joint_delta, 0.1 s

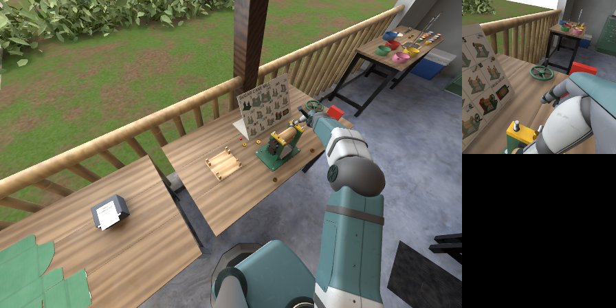R joints -44 62 58 13 47, 611 590 989, -9 53 -84, 99 16 0, 65, tips 18 -7 125, 15 102 125, 6 43 75. Torso joints 690. Base. Head 60 57. Camera -25 234 1628, 27 47 -84, 86 -50 0

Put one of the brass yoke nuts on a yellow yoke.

R500500500500500505t498496499i500504498m500500500 B500500500 E500500
